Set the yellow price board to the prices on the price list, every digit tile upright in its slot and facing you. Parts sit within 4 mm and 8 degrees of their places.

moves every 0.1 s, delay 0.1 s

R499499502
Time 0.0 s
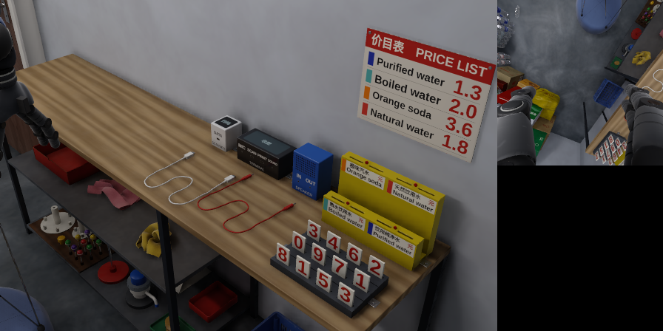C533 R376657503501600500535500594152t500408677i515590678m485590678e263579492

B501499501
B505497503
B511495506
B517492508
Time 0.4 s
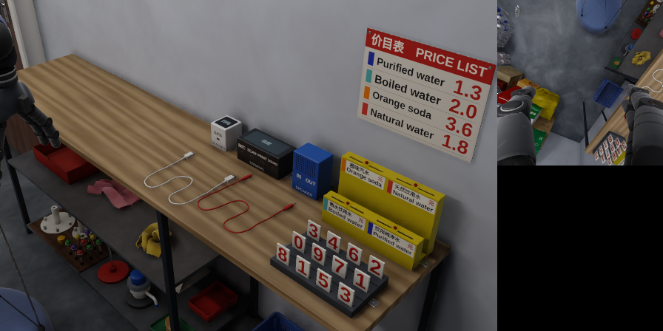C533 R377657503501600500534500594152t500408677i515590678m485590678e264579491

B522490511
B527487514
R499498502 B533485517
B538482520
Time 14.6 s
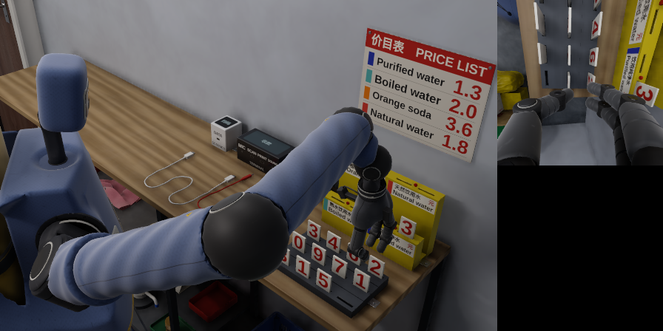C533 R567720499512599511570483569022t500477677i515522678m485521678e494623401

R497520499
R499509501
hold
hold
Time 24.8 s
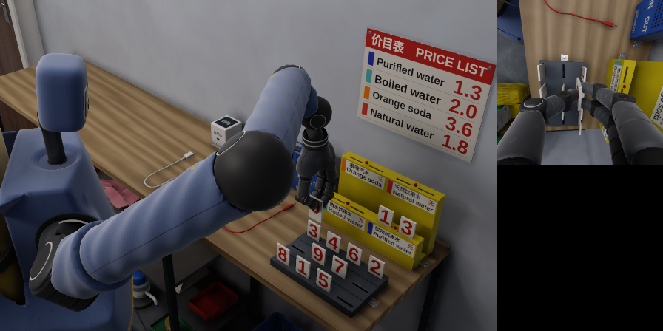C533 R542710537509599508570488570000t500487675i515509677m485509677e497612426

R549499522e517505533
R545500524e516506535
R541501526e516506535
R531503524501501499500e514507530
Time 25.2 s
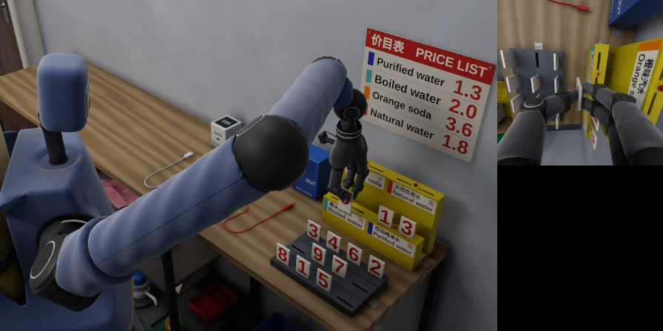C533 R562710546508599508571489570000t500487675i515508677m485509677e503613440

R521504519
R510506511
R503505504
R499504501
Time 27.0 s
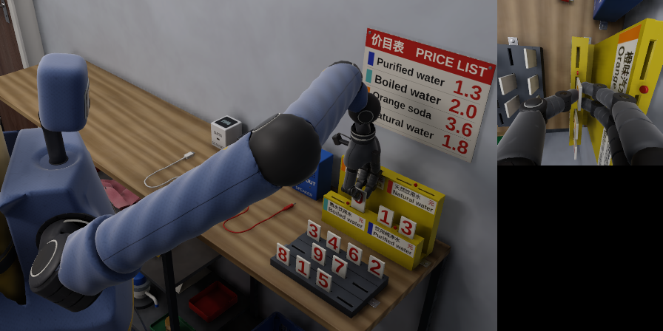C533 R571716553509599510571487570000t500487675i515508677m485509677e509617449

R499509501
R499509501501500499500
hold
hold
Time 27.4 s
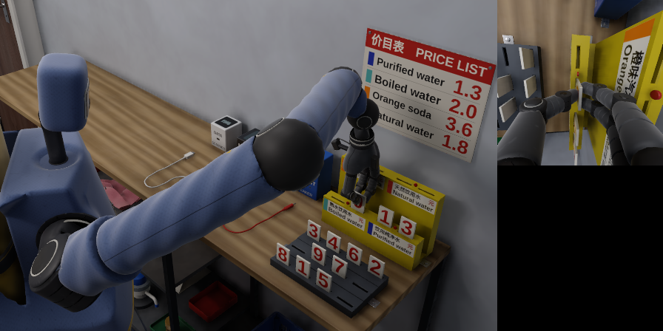C533 R571721553510599511571486569000t500487675i515508677m485509677e511620447

hold
R499500501500500499500t500518491i500486493m500487494
R499500501501500498500t500506497i500495498m500495498
R498499500502500498500t500499500i500501500m500501500
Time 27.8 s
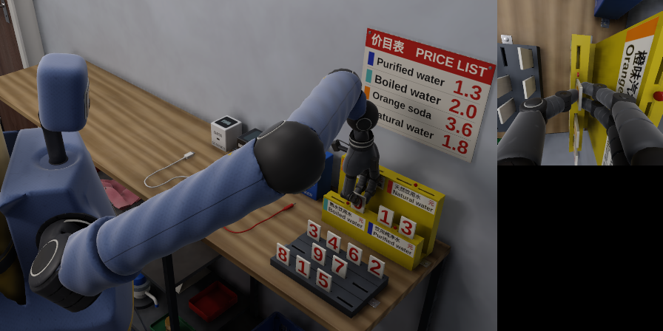C533 R571721553510599511570485569000t500487675i515509677m485509677e511620447

R498499500502500498500t500498500i500502500m500502500
R498497500502500497500t500497500i500503500m500503500e498501491
R499493501503500497500t500496500i500504500m500504500e497499490
R498482500t500491500i500510500m500510500e495495493
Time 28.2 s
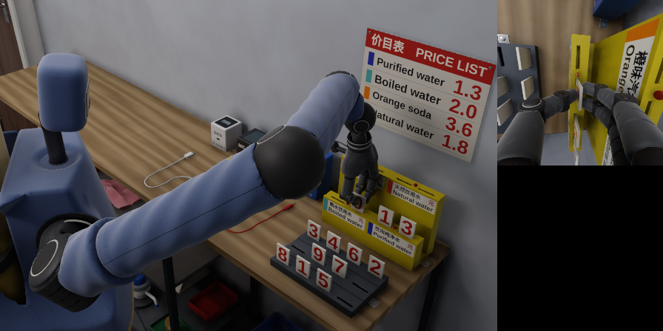C533 R571720553514598514570480569005t500484675i515512678m485512677e510620443

R498473498t500494501e492491496
R499469486
R501472471m500503501
R504486457499500501500e489498470
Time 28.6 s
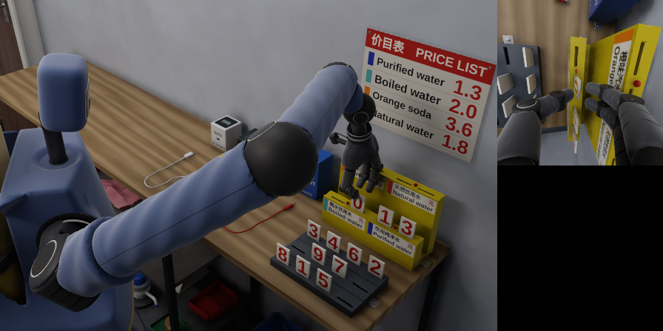C533 R570711551515598515570479569020t500477676i515520678m485520677e507616440

R505502450498500502500e492503469
R506511448497500502500e494508467
R505513448e494510467
R505516450498500501500e495511469
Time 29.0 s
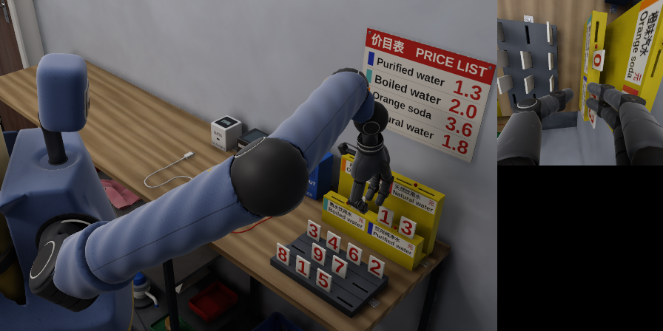C533 R573710530513598514570481569022t500477676i515521678m485522678e502617426

R504520453497500502500e498513472
R503529463497500502500e503516480
R503534476497500502500e507517487
R501529488e509514497
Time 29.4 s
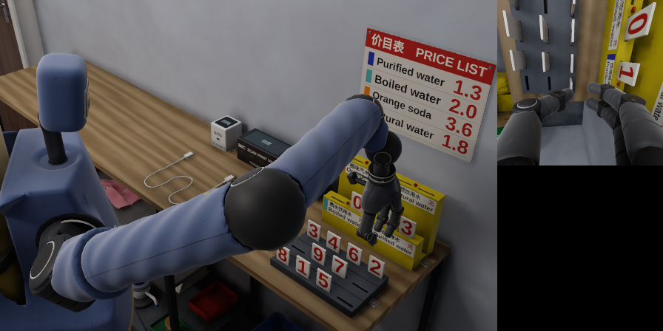C533 R575720511511599511570484570022t500477676i515521678m485522678e501622414

R499520497498500501500
R498509501
R499502501499500500500
R499499501
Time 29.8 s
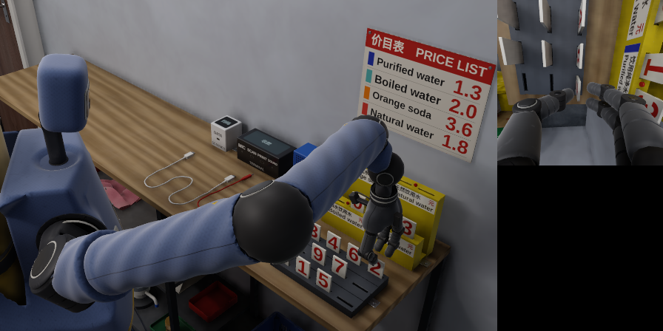C533 R576729508509599509571487570022t500477676i515521678m485522678e503626413

hold
hold
hold
R499507501t500504500i500496500m500494499
R499514501m500494499
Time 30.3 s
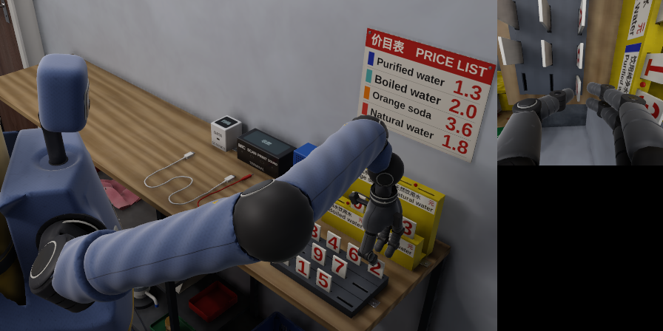C533 R576730508509599509571488570022t500477676i515521678m485522678e503626414

R499516500t500504500m500495500
R499511500t500504500i500496500m500496500
R499506501500500499500t500504500i500496500m500496500
Rt500504500i500496500m500495500
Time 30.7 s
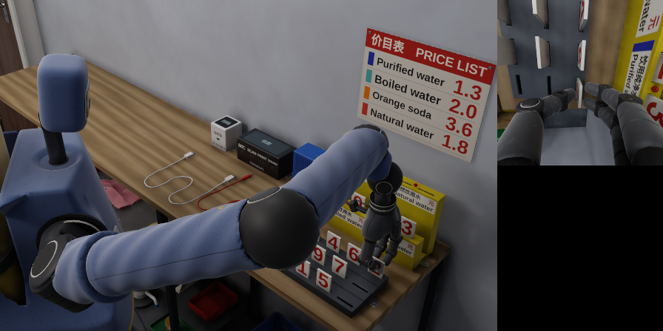C533 R576736508509599509570488570012t500482676i515517678m485516678e506629413

Rt500504500i500496500m500496500
Rt500504500i500496500m500496500
R499499500t500502500i500496500m500495500
Rt500499500i500496500m500501500
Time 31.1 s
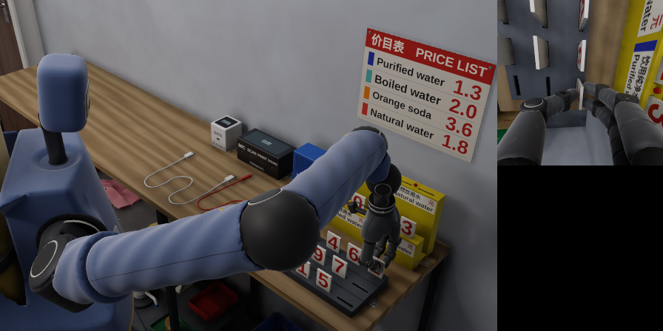C533 R576736508509599509570487570003t500487677i515512678m485511678e506629413

R499498501t500509496i500494497m500493497
R499494501t500520490i500488494m500487493
R499483501t500527485i500483491m500480490e496492503
R498470501t500525487e491485504
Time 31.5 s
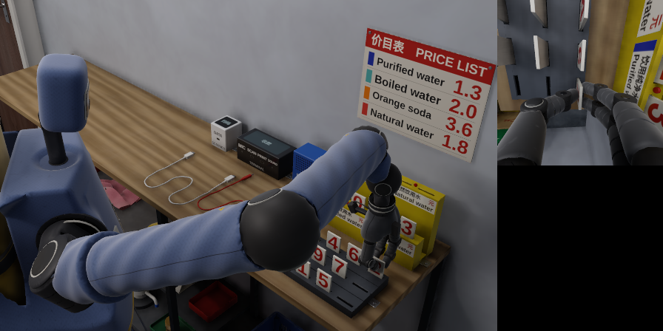C533 R576736508509599509570487570000t500488676i515510677m485510678e506629413

R497455503e488481506
R495449506i500483492e488479509
R489452519
R482463532
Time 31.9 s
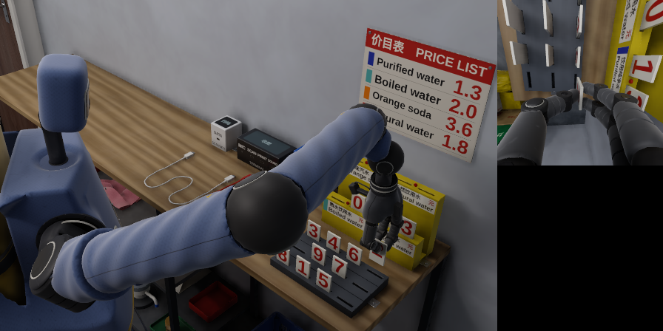C533 R575720509510599509570487570000t500489675i515510677m485510677e500621415

R476480544e503488527
R474493549e506492529
R472498552e509495530
R472499551e509497530
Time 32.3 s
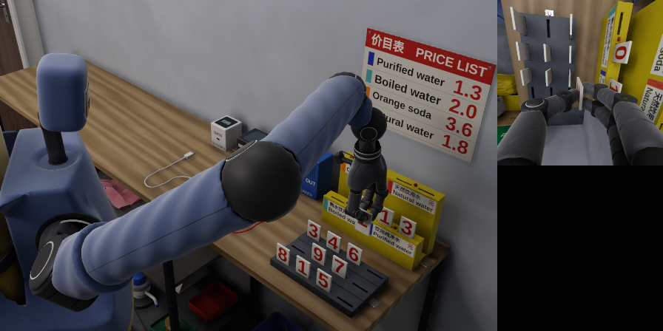C533 R565710527510599508570487570000t500489675i515510677m485510677e500614429

R473499551501500501500e509498531
R476499552e510499534
R487499553e511500539
R498500551e512502542
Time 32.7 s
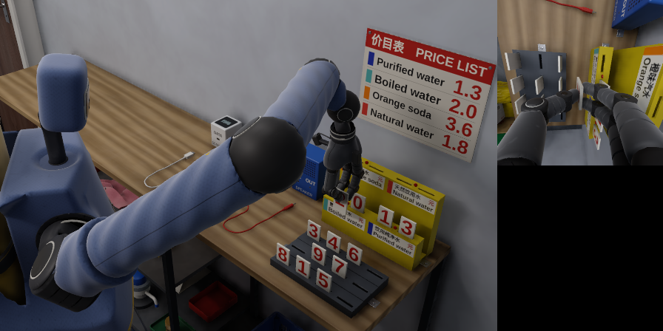C533 R556710546509599508571488570000t500489675i515510677m485510677e503612439

R508502540501501500500e512506535
R513504526e511507524
R510505512501500500500e508507511
R504504504
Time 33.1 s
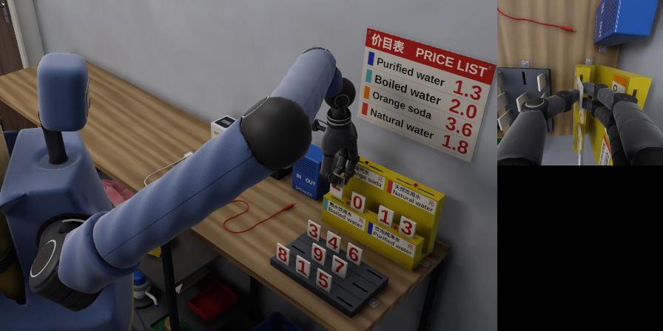C533 R558712563509599509571488569000t500489675i515510677m485510677e506613455

R499503500
R498502500
hold
hold
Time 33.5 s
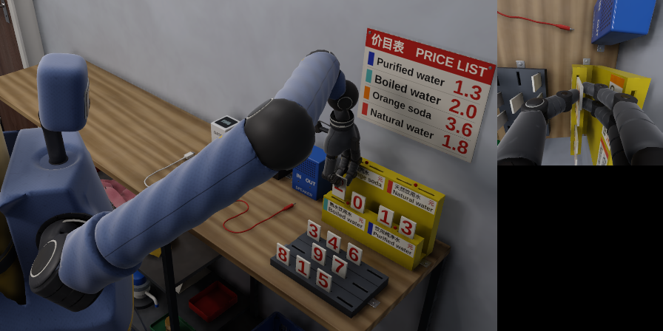C533 R559713563509599509571487569000t500489675i515510677m485510677e508614455

R499499501
hold
hold
R498501501501500498500
R498503502502499497500
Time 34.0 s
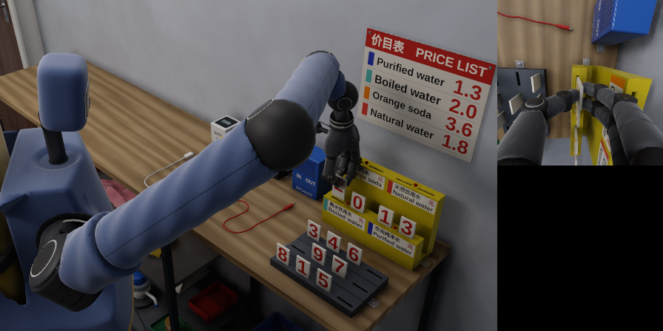C533 R559714564509599510571487569000t500489675i515510677m485510677e508614455

R498505501
R499506500500500499500
R499508501
R499509502
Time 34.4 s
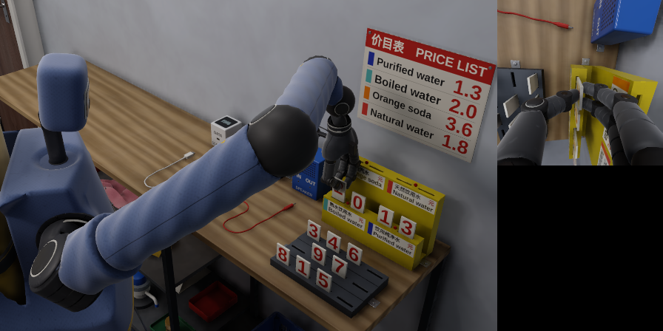C533 R559717564511599511570484570000t500489675i515510677m485510677e509616453

R499509501
R499508501
R499505501
hold
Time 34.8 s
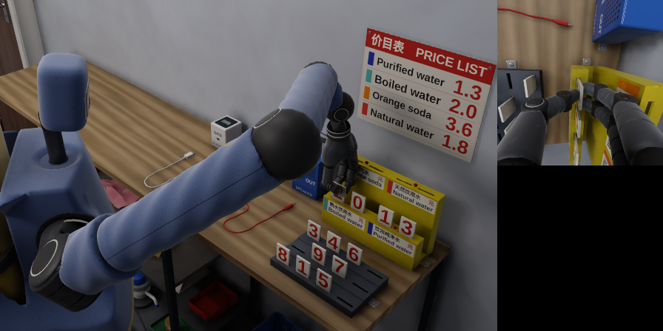C533 R559721564511599511570484570000t500489675i515510677m485510677e510618453

hold
R499499501501500499500t500518491i500486494m500485493
Rt500506497i500495498m500495498
R499499500502500498500t500499500i500501500m500501500
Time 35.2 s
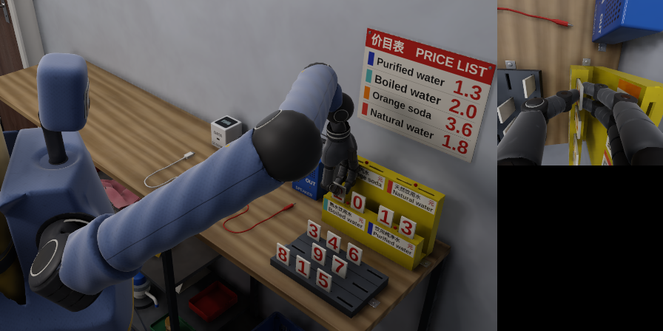C533 R559721564512599512570483569000t500488676i515510677m485510677e511618453

R498499500502500497500t500498500i500502500m500502500
R498497500503500497500t500497500i500503500m500503500e498500490
R498493500503500497500t500496500i500504500m500504500
R498482500t500491500i500508500m500509500
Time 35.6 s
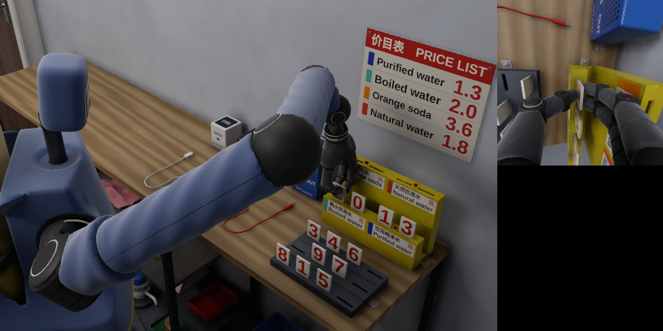C533 R559720564515598515569479569005t500485676i515513677m485513678e510618450

R496473498
R487468490t500495501i500506501
R477472479e483487475
R468485467499500501500e483492466
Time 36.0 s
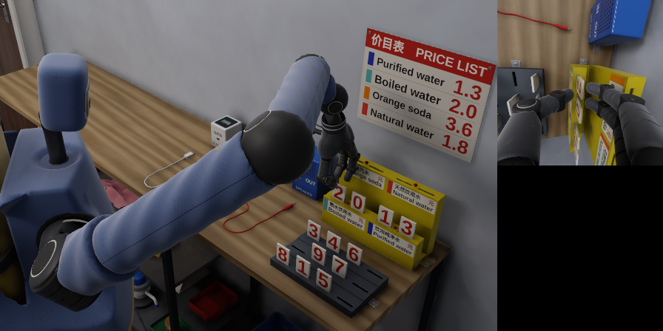C533 R554709559517597516569477569021t500477676i515521678m485521678e504613442

R463499462e487499462
R462509461498500502500e490504461
R462510461497500503500e489504463
R461511461e488506463
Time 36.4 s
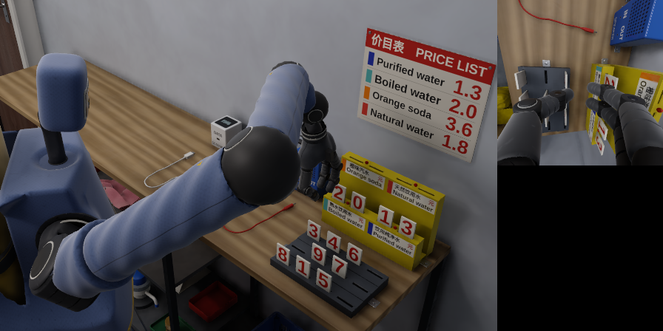C533 R541710545515598515569479569022t500477677i515521678m485522678e499612430

R461511462498500502500e488507462
R462515462498500503500e489509464
R465520464497500503500
R472529472497500503500
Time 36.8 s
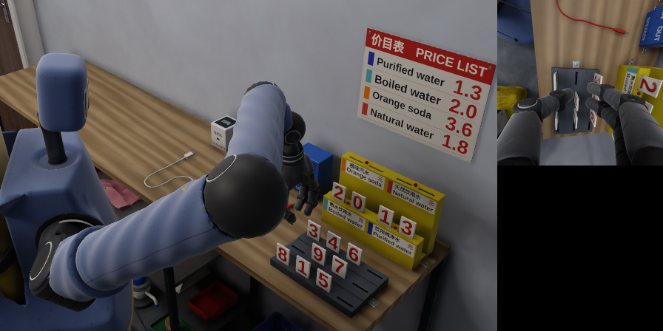C533 R524717527513598512570483569022t500477677i515521678m485522678e493615411

R480534481497500503500
R490531491e510513497
R496521498498500502500
R498510501
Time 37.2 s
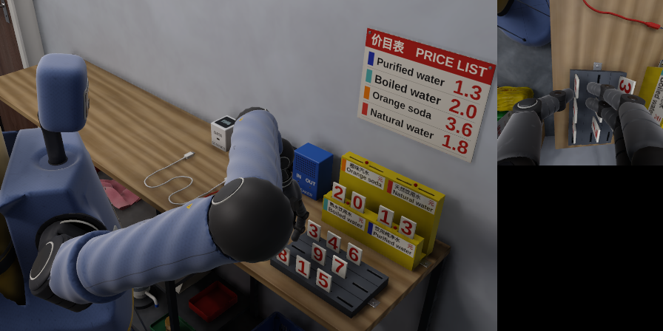C533 R519729521510599510570486570022t500477677i515521678m485522678e495620408

hold
hold
hold
R499508500t500504500i500495500m500497500
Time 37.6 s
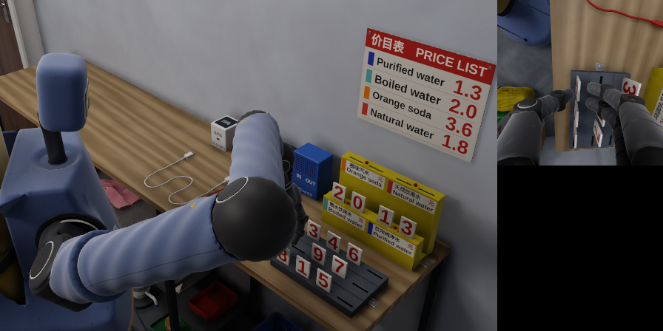C533 R519731521509599509570487570022t500477677i515521678m485522678e497621409

R498516500t500505500m500496500
R498517500t500505500i500494500m500496500
R498512501t500505500i500494500m500496500
R499507501t500505500i500494500m500496500
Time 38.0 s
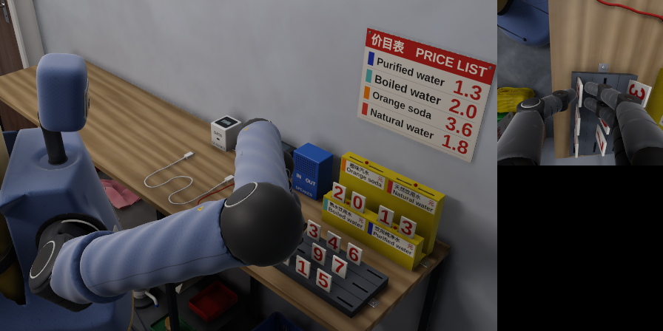C533 R518737521509599509570488570012t500482677i515516678m485518678e499623409

Rt500505500i500494500m500496501
R499499501t500505500i500494500m500496501
Rt500502500i500499500m500495500
Rt500500499m500494499
